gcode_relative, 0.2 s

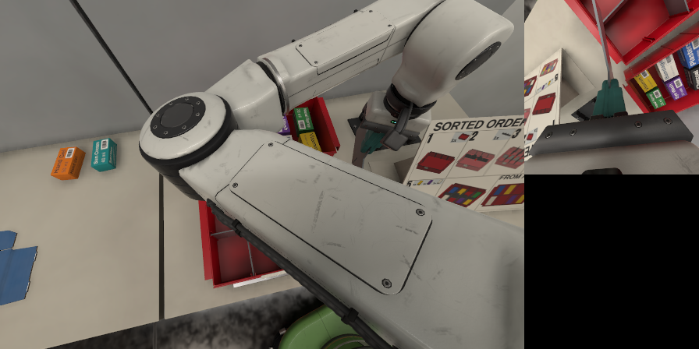R 632 -147 1029, 0 0 -100, 66 75 0, 2. Base. Head -24 65. Camera 498 170 1413, 39 -17 -90, -41 -91 0

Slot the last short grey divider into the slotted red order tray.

G91 G1 X-17.0 Y37.4 Z0.1 A-0.1 B-0.1 C7.9 S0.0
